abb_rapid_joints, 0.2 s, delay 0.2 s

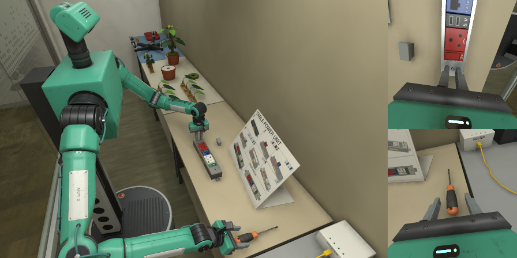R joints -8 58 -13 93 -126 17 1, 579 -516 58, 82 13 -56, 17 -99 1, 60. L joints 33 20 -50 98 39 -104 147, 521 97 61, -2 0 -100, -100 -9 2, 16. Torso joints 735. Base. Camera 362 -911 942, 10 78 -62, 99 -16 -4
T_ROB_R: MoveAbsJ [-8.2,57.5,-12.6,92.9,-126.1,16.6,0.8], vmax, fine, tool0;
T_ROB_R: g_MoveTo 60.0;
T_ROB_L: MoveAbsJ [32.5,20.4,-50.2,98.1,38.7,-103.8,146.6], vmax, fine, tool0;
T_ROB_L: g_MoveTo 15.6;
Set_torso [735.2];
Set_base [0.0,0.0,0.0];

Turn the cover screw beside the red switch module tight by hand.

T_ROB_L: MoveAbsJ [32.6,20.6,-50.4,98.2,38.9,-103.7,145.8], vmax, fine, tool0;
